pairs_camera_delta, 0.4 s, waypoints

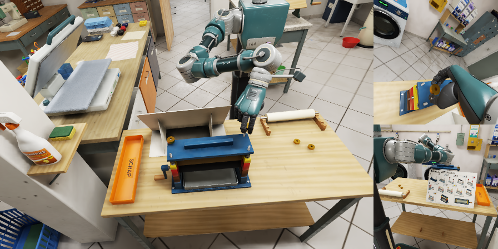R 215 7 653, 8 72 69, -56 60 -57, 23, tips 14 27 124, 24 65 126, 6 66 125, -10 43 57, -22 41 53. Base. Camera 1630, -10 -70 -71

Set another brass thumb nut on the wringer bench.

position x=+110 y=+17 z=+65 rotation rx=+0.7 ry=+2.6 rz=+2.2 grip=-14 thumb thumb_x=+1 thumb_y=+7 thumb_z=-1 index index_x=-1 index_y=-4 index_z=-1 middle middle_x=+0 middle_y=-2 middle_z=-1 ring ring_x=+0 ring_y=+0 ring_z=+0 little little_x=+0 little_y=+0 little_z=+0 | base forward=+0 left=+0 turn_left=+0.0
